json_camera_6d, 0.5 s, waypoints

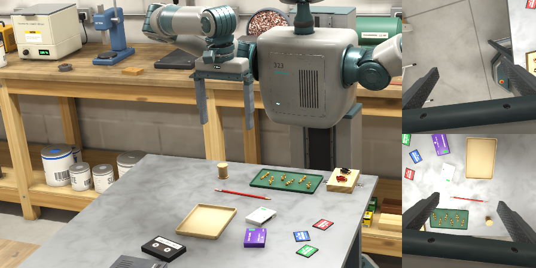R 65 -32 1710, 9 92 37, -87 -11 49, 120. L 564 -9 1582, 9 92 37, -87 -11 49, 128. Camera 868, -9 -92 -37
{"right": {"position": [0.065, -0.032, 1.710], "rotation": [-0.493, 0.366, -0.789, -0.865, -0.114, 0.488], "gripper": 0.120}, "left": {"position": [0.564, -0.009, 1.582], "rotation": [-0.493, 0.366, -0.790, -0.866, -0.114, 0.487], "gripper": 0.128}}

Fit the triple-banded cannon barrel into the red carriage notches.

{"right": {"position": [0.124, -0.010, 1.762], "rotation": [-0.833, 0.274, -0.481, -0.547, -0.271, 0.792], "gripper": 0.089}, "left": {"position": [0.564, -0.009, 1.582], "rotation": [-0.493, 0.366, -0.790, -0.866, -0.114, 0.487], "gripper": 0.128}}
